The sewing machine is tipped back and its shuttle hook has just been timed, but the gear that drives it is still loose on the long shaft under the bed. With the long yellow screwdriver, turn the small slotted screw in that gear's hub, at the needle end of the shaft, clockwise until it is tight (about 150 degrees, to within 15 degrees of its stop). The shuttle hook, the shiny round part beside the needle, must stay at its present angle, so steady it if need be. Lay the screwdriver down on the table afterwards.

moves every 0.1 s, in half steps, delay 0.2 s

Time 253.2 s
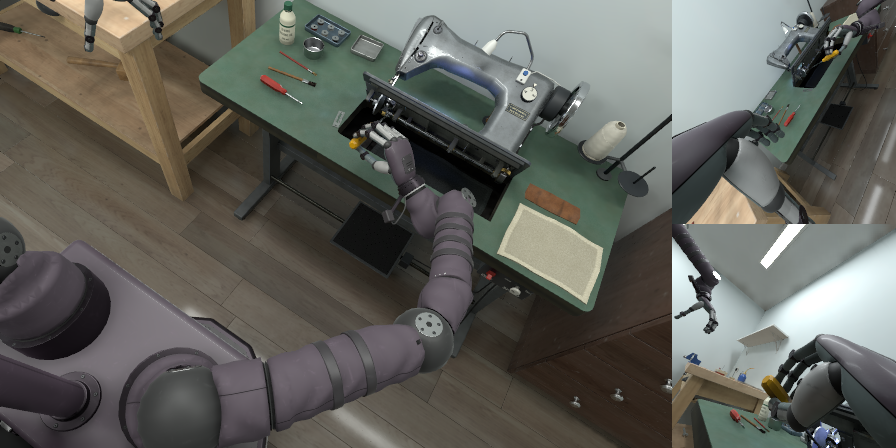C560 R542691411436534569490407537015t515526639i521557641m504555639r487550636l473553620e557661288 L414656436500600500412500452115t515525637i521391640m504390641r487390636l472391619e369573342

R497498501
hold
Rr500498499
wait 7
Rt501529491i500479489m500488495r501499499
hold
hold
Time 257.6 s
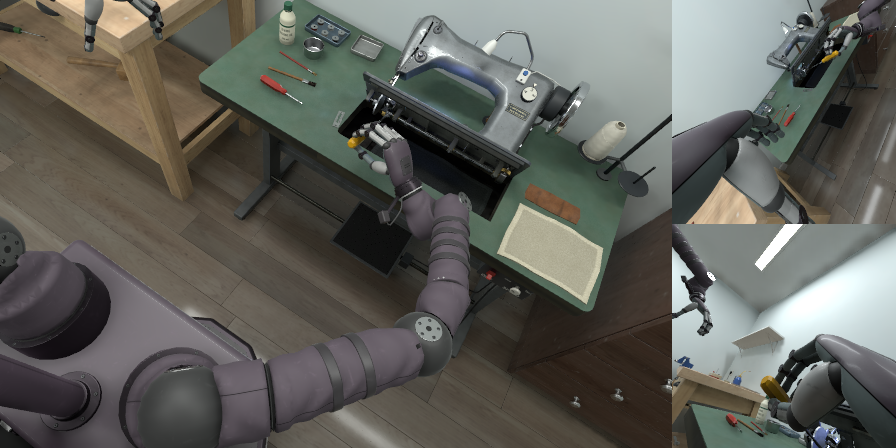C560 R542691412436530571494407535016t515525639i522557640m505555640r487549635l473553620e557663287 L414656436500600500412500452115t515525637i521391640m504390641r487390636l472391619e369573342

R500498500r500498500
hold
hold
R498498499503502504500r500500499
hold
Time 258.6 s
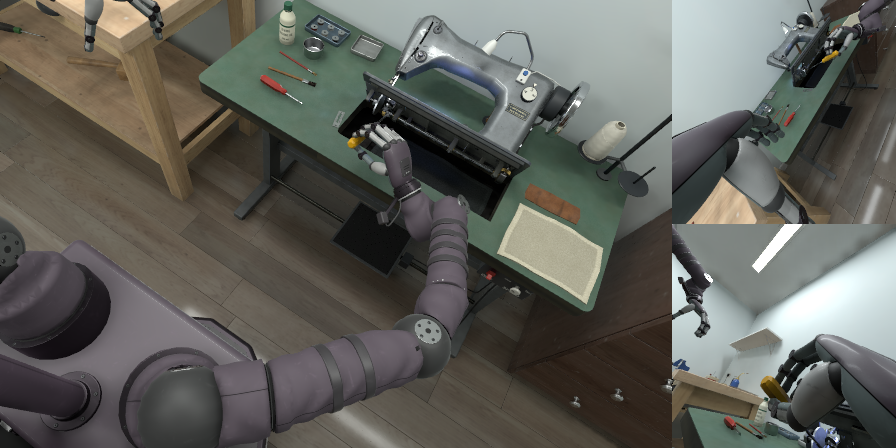C560 R542691412436528572497406534016t515525639i522557640m505555640r488549635l473553620e557665287 L414656436500600500412500452115t515525637i521391640m504390641r487390636l472391619e369573342

hold
hold
hold
R500498500501500503500
hold
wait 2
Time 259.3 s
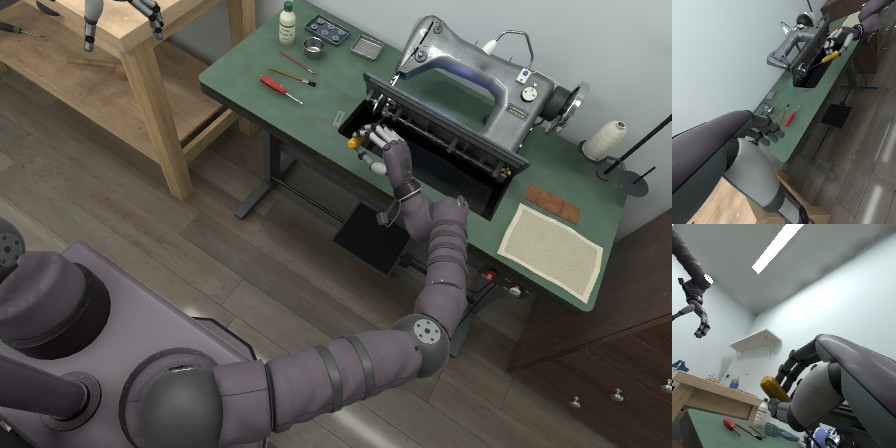C560 R542691412436527572497406533016t515525639i522557640m505555640r488549635l473553620e556665287 L414656436500600500412500452115t515525637i521391640m504390641r487390636l472391619e369573342

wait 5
Ri497478488m500490496r501497499
hold
hold
hold
hold
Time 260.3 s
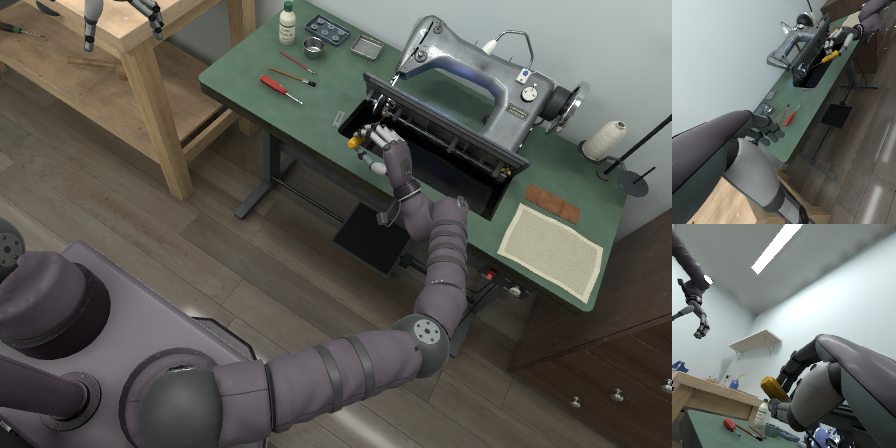C560 R542691412436527572498406533016t515525639i519557640m504555640r488549635l473553620e556665287 L414656436500600500412500452115t515525637i521391640m504390641r487390636l472391619e369573342

hold
hold
hold
hold
hold
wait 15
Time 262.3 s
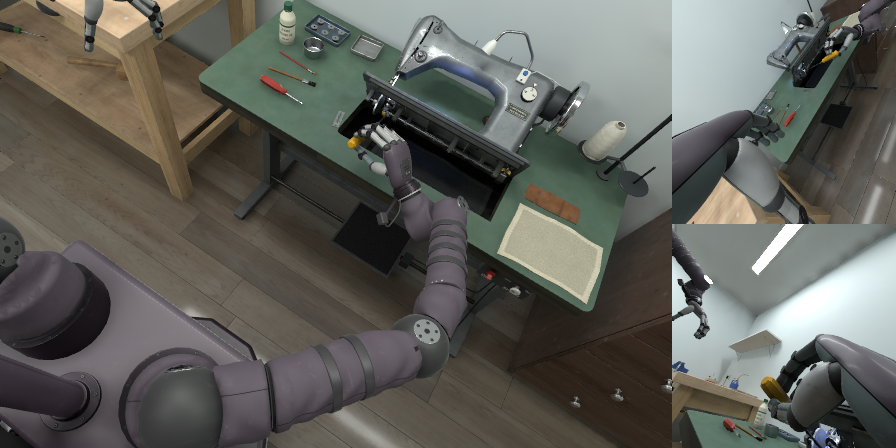C560 R542691412436527572498406533016t515525639i518557640m504554640r488549635l473553620e556665287 L414656436500600500412500452115t515525637i521391640m504390641r487390636l472391619e369573342

hold
Rt500530491i501479490m500491497
hold
hold
Ri498481490r500498499
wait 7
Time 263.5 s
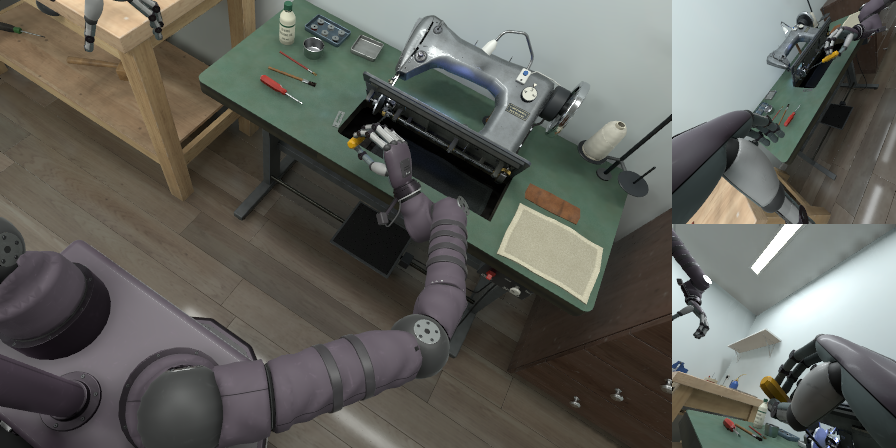C560 R542691412436527572498406533016t515525640i521556640m504554640r488549635l473553620e556665287 L414656436500600500412500452115t515525637i521391640m504390641r487390636l472391619e369573342

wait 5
R497496501497498494500
R496494503491494486500
R498490504488492480500
R496492503488490480500
R495492497492492485500
R491492491
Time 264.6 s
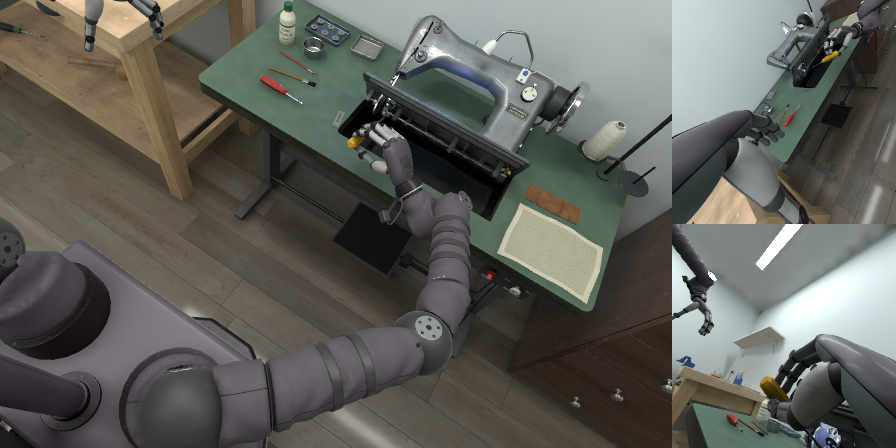C560 R541691412436534569490408537015t516524640i521556640m504554640r488548634l473553620e557660288 L414656436500600500412500452115t515525637i521391640m504390641r487390636l472391619e369573342

R489490483
R485488477
R483486471
R480484469
R485488477
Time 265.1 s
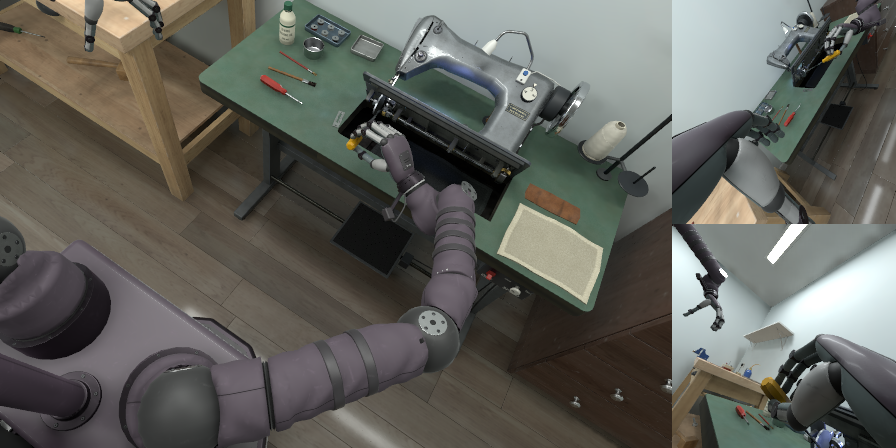C560 R540690410436539566485409539016t515524640i521555639m504554640r488548634l473553620e557656287 L414656436500600500412500452115t515525637i521391640m504390641r487390636l472391619e369573341

R491492486
hold
hold
hold
hold
hold
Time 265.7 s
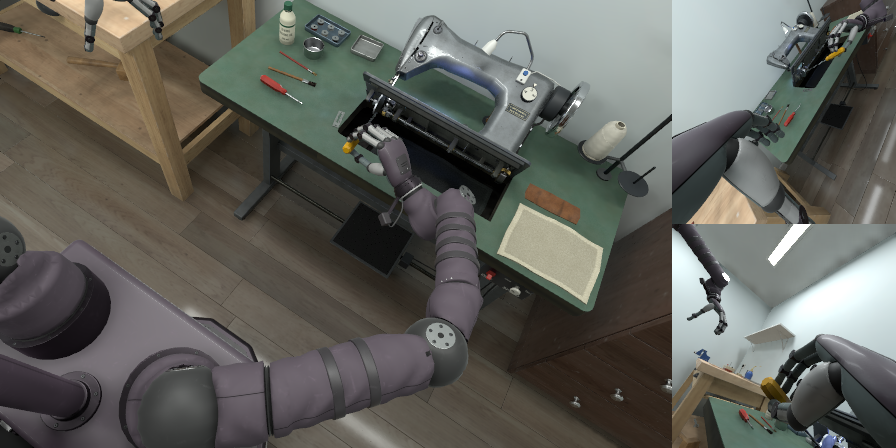C560 R538688406436539566485409539016t515524640i521555639m504554640r488548634l473553620e558654282 L414656436500600500412500452115t515525637i521391640m504390641r487390636l472391619e369573341

R498498499
hold
Rt500531490i498483492
R498498499
hold
Rm501491496r500501501
hold
R498498499
hold
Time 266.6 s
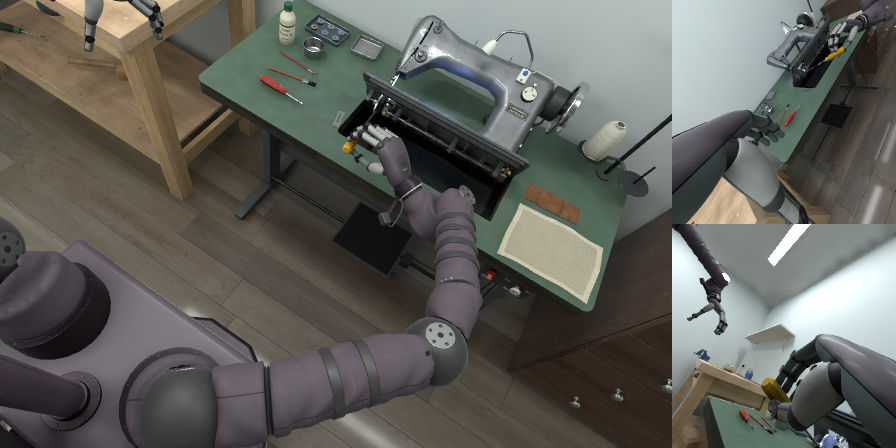C560 R537688406436539566485409539016t514524640i520556639m504555641r488547634l473553620e558654282 L414656436500600500412500452115t515525637i521391640m504390641r487390636l472391619e369573341

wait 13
Rt502531490m500491495
hold
hold
hold
hold
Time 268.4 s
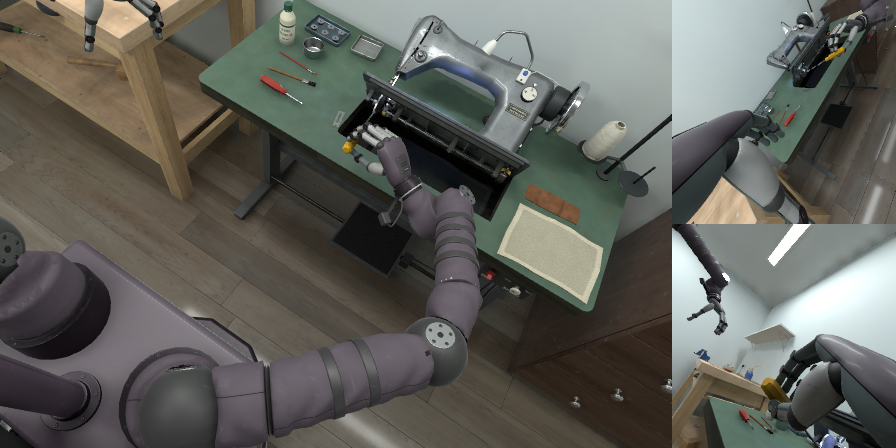C560 R537688406436539566485409539016t514524640i520556639m504555640r488547634l473553620e558654282 L414656436500600500412500452115t515525637i521391640m504390641r487390636l472391619e369573341

Ri500483493
hold
hold
Ri498484493r500499499
hold
Rr500501500
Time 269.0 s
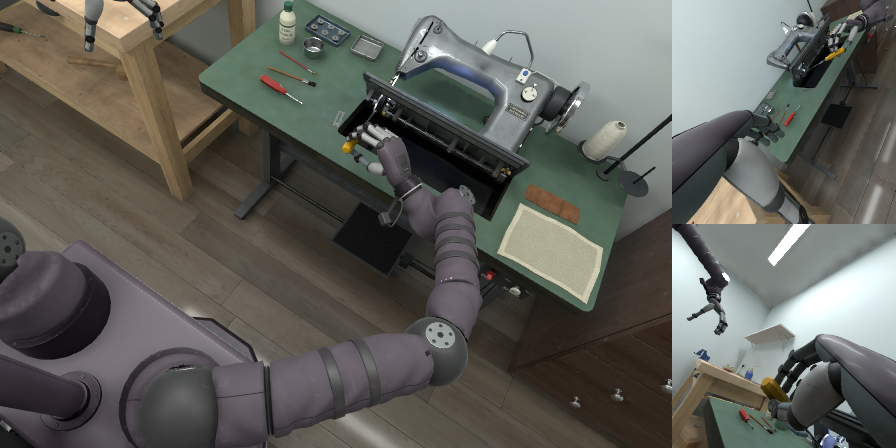C560 R537688406436539566485409539016t514525640i521556640m504555640r488547634l473553620e558654282 L414656436500600500412500452115t515525637i521391640m504390641r487390636l472391619e369573341

hold
hold
Rr500499500
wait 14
Rt503531490r500501501
hold
hold
hold
hold
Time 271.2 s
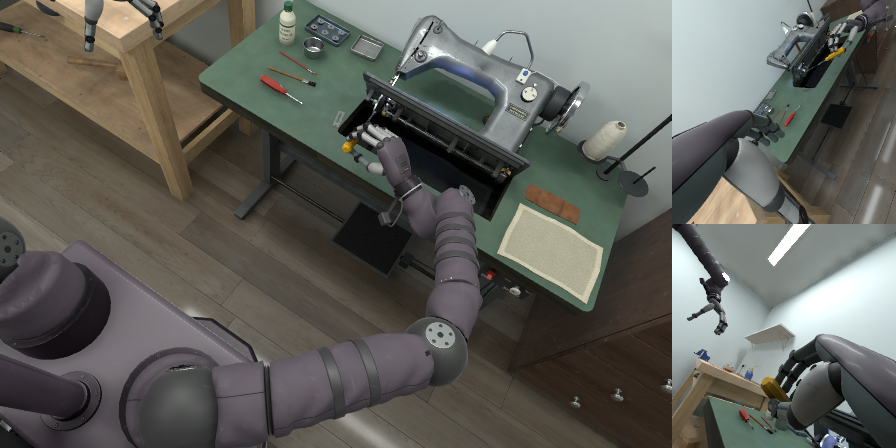C560 R537688406436539566485409539016t515525640i521556640m504555640r488547635l473553620e558654282 L414656436500600500412500452115t515525637i521391640m504390641r487390636l472391619e369573341

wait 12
R484488492493502492500
R470476484488502485500
R450462474481504472500
R441458471476504465500
R435468477477498458500
R438484490480490456500
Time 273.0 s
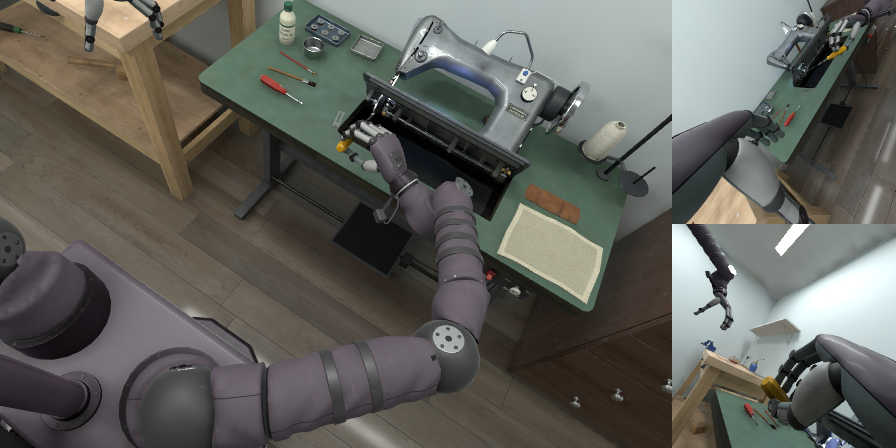C560 R533685404441550564477414546016t515525640i521556640m504555640r488547635l473553620e559646279 L414656436500600500412500452115t515525637i521391640m504390641r487390636l472391619e369573341

R438504506485482456500
R437514517487478455500
R432520528489476456500
R424524533492476455500
R417526538492478455500
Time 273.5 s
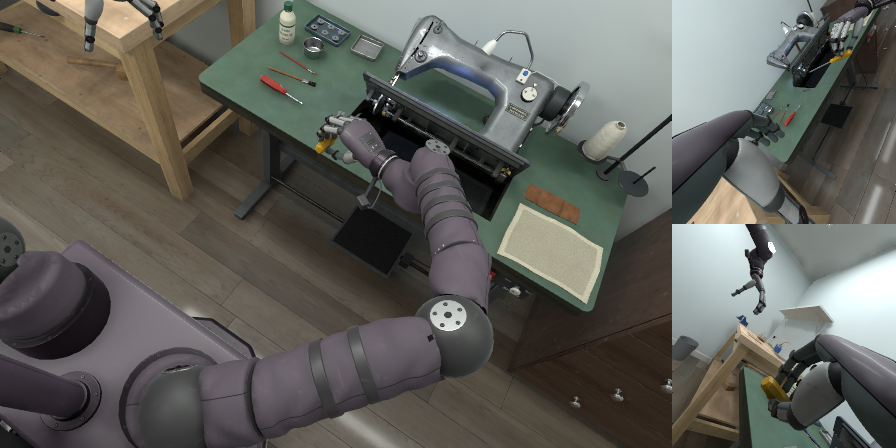C560 R521685403455573552449432552016t515525640i521556640m504555640r488547635l473553620e554625281 L414656436500600500412500452115t515525637i521391640m504390641r487390636l472391619e369573342

R415528542494478454500
R421526547495478453500
R435528552497478453500
R462528564498480452500
R491532574500480453500
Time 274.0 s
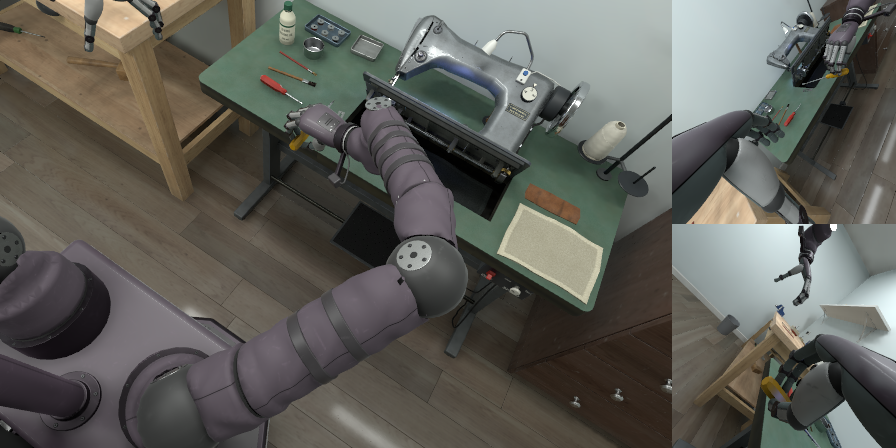C560 R504693412476588541420458543016t515525640i521556640m504555640r488547635l473553620e541614300 L414656436500600500412500452115t515525637i521391640m504390641r487390636l472391619e369573341

R526534588502482454500
R554540596502482456500
R569552597504484462500
R569566588506486467500
R551574563507490479500
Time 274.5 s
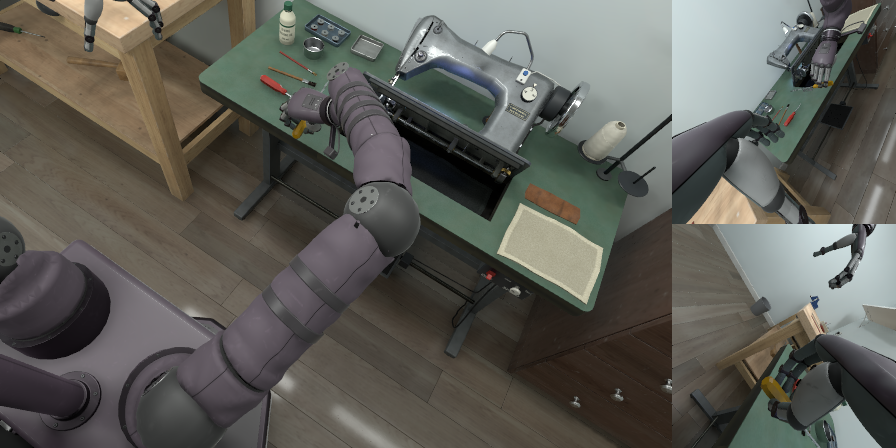C560 R510701430499591540406485530016t515525640i521556640m504555640r488547635l473553620e529618319 L414656436500600501412500452115t515525637i521391640m504390641r487390636l472391619e369573341

R532572535505494487500
R516558513
R505542503
R503528499
R501520498
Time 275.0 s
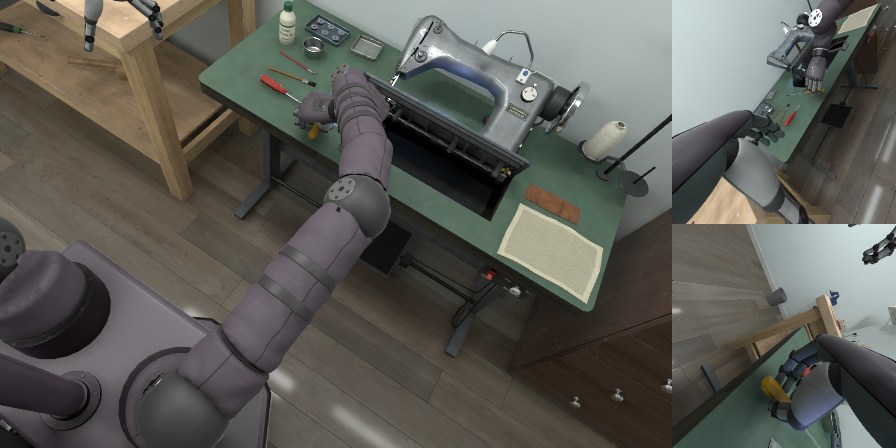C560 R517714439506590543403494526016t515525640i521556640m504555640r488547635l473553620e526630327 L414656436500600500412500452115t515525637i521391640m504390641r487390636l472391619e369573341

Rr500500499
hold
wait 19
R499500497t502526491i499486494m501491496
Rt500511498i499494498m500496499
R499498497t500499500i500501500m500501500r500501500l500501500
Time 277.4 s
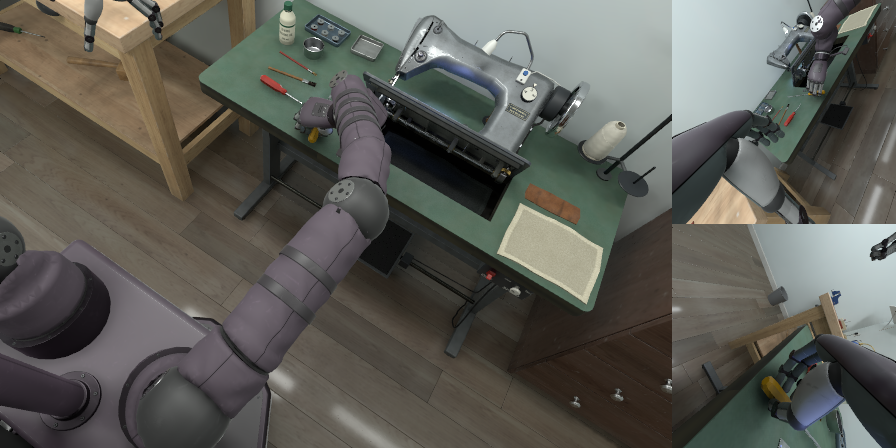C560 R517717439506590543404494526016t515525640i521556640m504555640r488547634l473553620e526633328 L414656436500600500412500452115t515525637i521391640m504390641r487390636l472391619e369573341

Rt500497500i500503500m500503500r500503500l500503500
Rt500496500i500504500m500505500r500505500l500505500
Rt500489499i500513500m500513500r500514501l500514500
Rt500491499i500509500r500513501
Rt500495499m500507500r500513501l500510500
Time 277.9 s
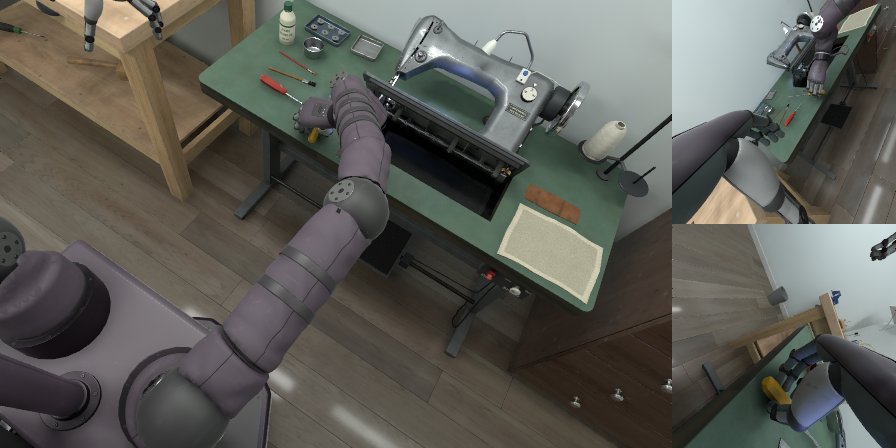C560 R517717439506590543404494526025t515521640i521561640m504560640r488552634l473558620e527633328 L414656436500600500412500452115t515525637i521391640m504390641r487390636l472391619e369573341

R501496498t501500500r499509501l500506500
R501488498
R501476498t500501500
R499450497
R499428497
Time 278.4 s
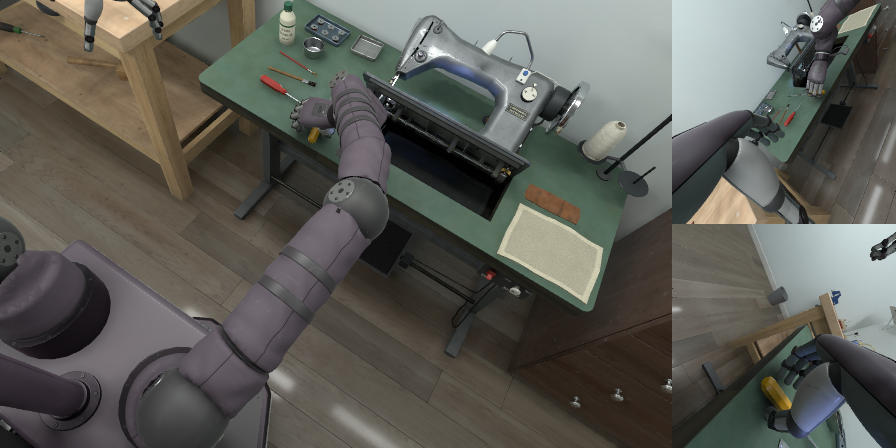C560 R517717439506590543404494526040t515514639i521569640m504569640r487569636l473572621e526632328 L414656436500600500412500452115t515525637i521391640m504390641r487390636l472391619e369573341

R499432497
hold
hold
hold
R501496498
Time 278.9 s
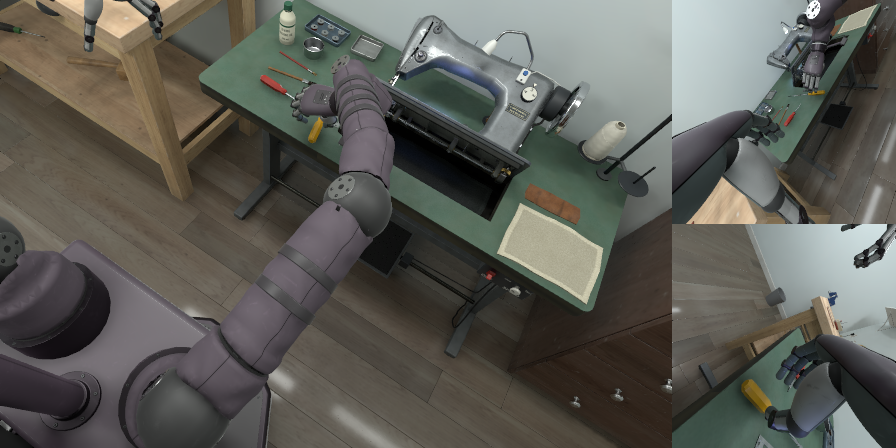C560 R517706439506590543404494526039t515514639i521569640m504569640r487570636l473572621e526626326 L414656436500600500412500452115t515525637i521391640m504390641r487390636l472391619e369573341

hold
hold
hold
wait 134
R500504500489502503500
R500510500477502506500
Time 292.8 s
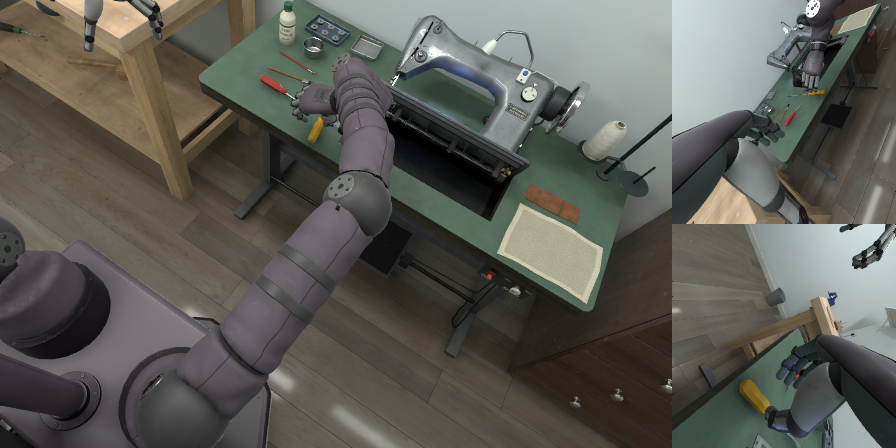C560 R517706439506590543404494526039t515514639i521569640m504569640r487570636l473572621e526626326 L414656436500600500412500452115t515525637i521391640m504390641r487390636l472391619e369573341

R500518504465504511500
R500522504460504511500
R499534502466504509500
R499544497474502507500e429598558
R500546496
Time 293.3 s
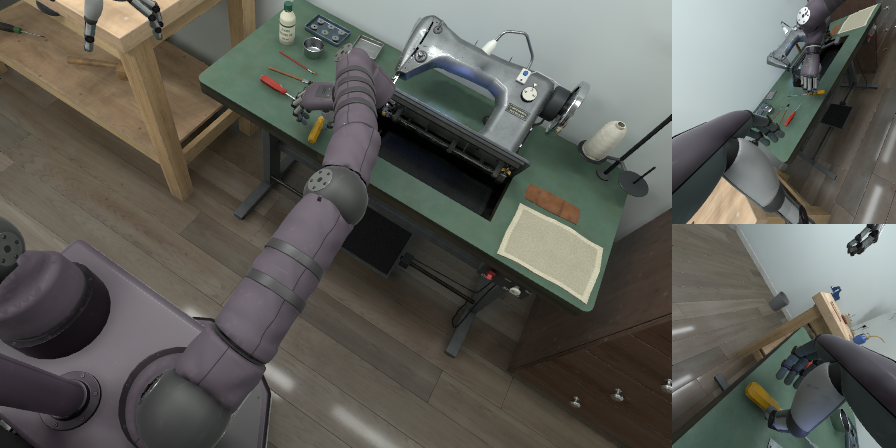C560 R517709439501597525404494528039t515514639i521569640m504569640r487570636l473572621e519634334 L414656436500600500412500452115t515525637i521391640m504390641r487390636l472391619e369573341

R502538496
R502526496
R500516496
hold
R500500496
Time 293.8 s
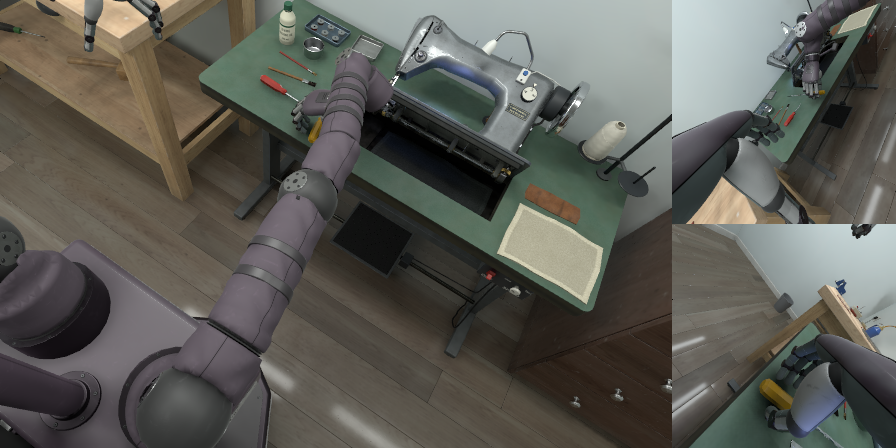C560 R517717439499599517405494530039t515514639i521569640m504569640r487570636l473572621e510648342 L414656436500600500412500452115t515525637i521391640m504390641r487390636l472391619e369573341

hold
hold
Rt501500501
Rt500505500i500496500m500495500r500495500l500495500
Rt500505500
Rt500505500i500496500m500495500r500495500l500495500
